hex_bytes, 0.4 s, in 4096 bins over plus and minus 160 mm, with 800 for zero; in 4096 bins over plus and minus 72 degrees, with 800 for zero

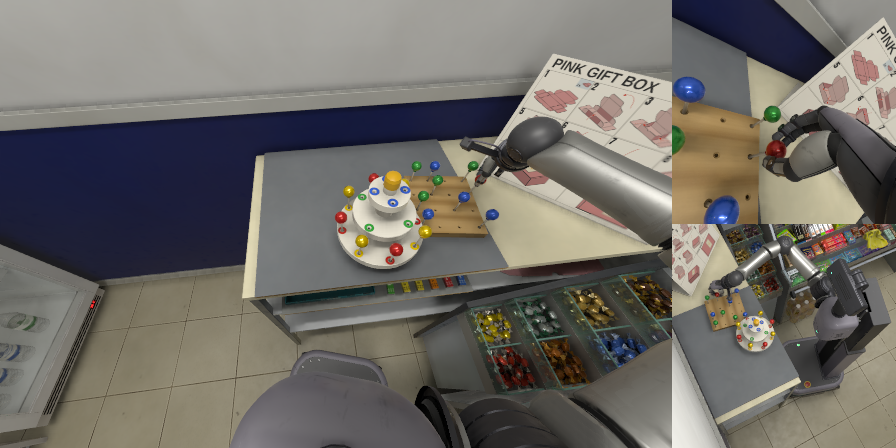R 351 416 410, -6 100 3, 60 1 80, 20, tips 13 22 104, 20 55 105, 5 56 105, -8 34 54. Base. Head 9 56. Camera 511, 0 83 55, 100 0 0

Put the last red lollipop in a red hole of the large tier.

91C56E5138107F16B5F1D8027FA8088008008008008008008008017DE800800800800800
